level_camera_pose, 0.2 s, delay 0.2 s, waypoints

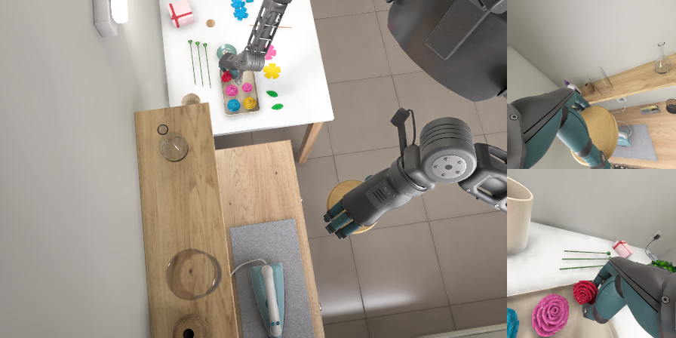R -101 1505 789, 0 100 0, -80 0 60, 12, tips 15 28 122, 16 65 124, 6 44 65, -10 41 57. L 182 757 128, 1 100 1, 82 -1 58, 94, tips 15 10 124, 21 -98 125, 4 -100 125, -12 -95 122. Base. Camera 1536, 0 97 25, 100 0 0
R475876447500600500420500560012t500500500i500500500m500500500r500500500 L546689282501600501582499558094t500500500i500500500m500500500r500500500 B500500500

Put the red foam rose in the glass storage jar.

R475871447500600500420500560025t500490502i499509502m500498508r500499508 L546689282501600501582499558078t501449500i499534499m502519499r500507500
